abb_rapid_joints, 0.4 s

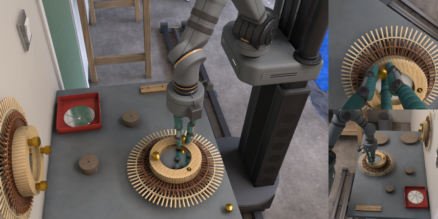R joints -65 28 28 120 -10 37 -46, 378 335 100, 0 0 -100, -96 27 0, 20. Torso joints 779. Camera 544 1011 886, -12 -71 -69, -99 16 0
MoveAbsJ [-64.9,27.5,27.6,120.4,-9.5,37.2,-46.4], vmax, fine, tool0;
g_MoveTo 20.3;
Set_torso [779.4];

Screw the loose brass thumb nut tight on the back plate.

MoveAbsJ [-71.3,36.6,28.9,117.8,-9.9,38.7,4.3], vmax, fine, tool0;
g_MoveTo 10.8;
